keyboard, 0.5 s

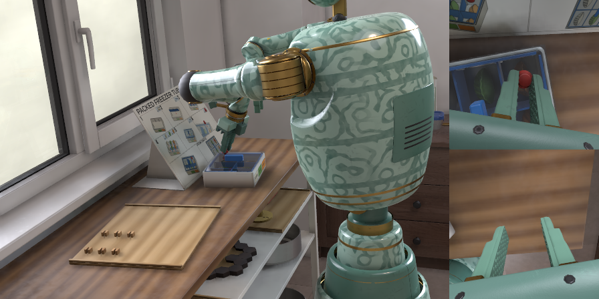R 72 580 2250, 0 100 0, 25 0 97, 40. L -53 656 2054, -32 91 25, 61 -1 79, 14. Base. Camera 740, -3 31 95, 100 9 0

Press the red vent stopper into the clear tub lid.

L> f9 s1 x14
